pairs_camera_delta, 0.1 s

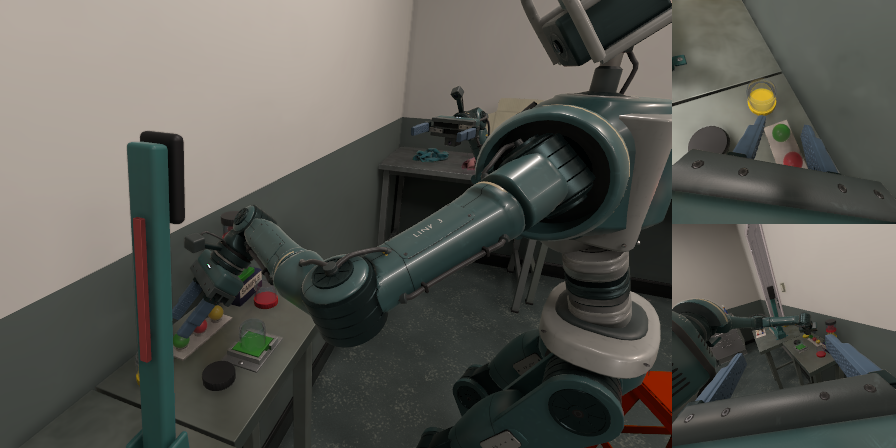R 243 -217 918, -65 33 -68, -76 -26 60, 110. L -270 170 668, -60 80 -8, -55 -34 76, 50. Base. Camera 1301, 4 -92 -38

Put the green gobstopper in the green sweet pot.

R: position x=+0 y=+0 z=+0 | L: position x=-5 y=+23 z=+8 rotation rx=+0.0 ry=+0.0 rz=+0.1 grip=-9
